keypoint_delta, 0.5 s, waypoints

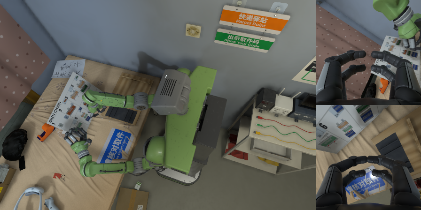R -515 1236 543, -17 98 5, 77 10 63, 0, tips 18 -8 130, 18 5 130, -18 15 131, -18 -15 131. L -564 1036 350, -47 -10 88, 40 86 32, 10, tips 18 13 130, 18 -13 130, -18 -13 130, -18 14 131. Base. Camera 1416, -6 90 43, 100 7 0

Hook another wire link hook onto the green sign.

R514466502490497511497500498t500501499i500498498m500496498r500504498 L483520479537498514553491522i500499500m500500500r500500500 B500500500
